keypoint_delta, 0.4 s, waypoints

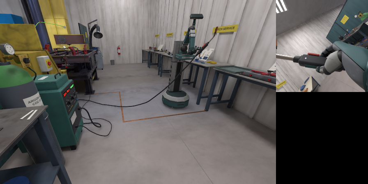R 869 103 1657, 61 -18 -77, -79 -24 -57, 35, tips 9 22 124, 19 70 125, 5 74 125. Base. Camera 1296, 0 41 91, 100 0 0

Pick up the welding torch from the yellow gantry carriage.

R558489498506499514536507524t508529491i502483495m499489498 B500500500
